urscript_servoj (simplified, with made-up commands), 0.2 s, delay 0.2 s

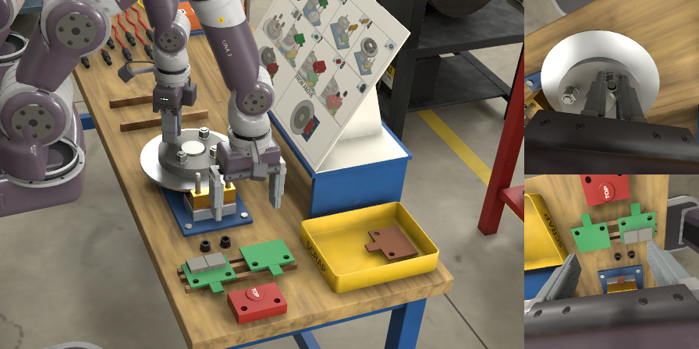R joints 16 26 10 123 0 22 -103, 374 -279 161, 0 0 -100, -100 5 0, 94. L joints -26 24 32 107 -1 17 -8, 355 49 103, 0 0 -100, 57 82 0, 19. Torso joints 748. Base. Camera -112 -1325 1070, 35 72 -59, 91 -40 6
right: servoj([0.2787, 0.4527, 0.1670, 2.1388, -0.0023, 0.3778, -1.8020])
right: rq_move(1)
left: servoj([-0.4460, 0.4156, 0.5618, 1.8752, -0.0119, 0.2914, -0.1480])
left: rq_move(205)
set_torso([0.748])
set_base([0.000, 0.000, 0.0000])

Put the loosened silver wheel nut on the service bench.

right: servoj([0.2792, 0.4526, 0.1674, 2.1393, -0.0020, 0.3769, -1.8028])
left: servoj([-0.4435, 0.4119, 0.5642, 1.8702, 0.0025, 0.3009, 0.6693])
left: rq_move(255)
set_base([0.000, 0.000, -0.0001])
